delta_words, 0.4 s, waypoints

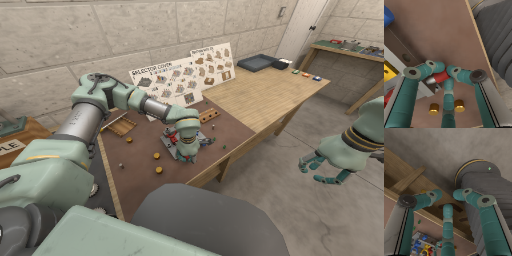R 380 387 180, 0 100 0, -69 0 -73, 23, tips 0 -20 147, 16 10 146, -16 9 146. L -16 522 302, 0 100 0, 58 0 -82, 11, tips 0 6 145, 14 -7 146, -16 -8 146. Base. Head 15 46. Camera 1379, 0 72 69, 100 0 0

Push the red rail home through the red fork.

R tipaway 0 open 1t500499500i500500500m500500500 L left 11 up 1 away 16 tipaway 0 close 11t500495497i487504494m513504494 B500500500
